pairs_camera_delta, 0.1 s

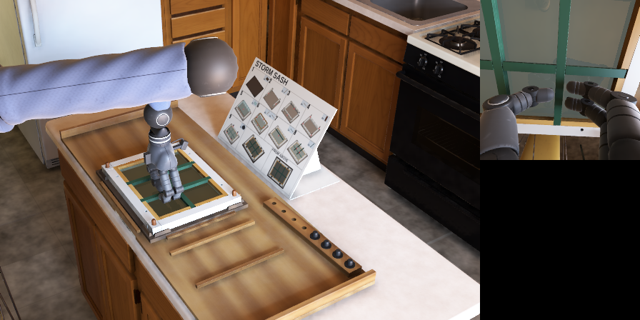R -219 98 1880, 0 84 55, 53 46 -71, 18, tips 0 -21 159, 15 19 160, -15 19 160. Base. Camera 1150, 1 -84 -54

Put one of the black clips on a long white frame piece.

position x=+0 y=-2 z=-1 grip=-1 thumb thumb_x=+0 thumb_y=+0 thumb_z=+0 index index_x=+0 index_y=+1 index_z=+0 middle middle_x=+0 middle_y=+0 middle_z=+0 | base forward=+0 left=+0 turn_left=+0.0
